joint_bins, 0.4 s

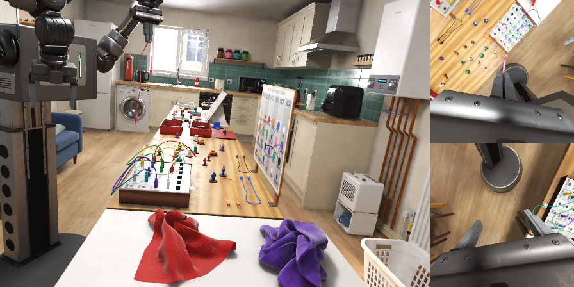R joints 125 43 -114 123 -72 38 19, 393 -257 1082, -25 14 -96, 50 87 0, 90. L joints 155 27 -106 110 -72 46 -34, 419 157 1320, 23 -14 -96, -52 -85 0, 2. Torso joints 740. Base. Camera 1177 -863 1215, -37 90 -23, 91 40 10

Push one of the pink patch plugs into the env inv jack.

129 129 129 130 128 128 130 210 129 129 129 130 128 128 129 0 128 136 128 128
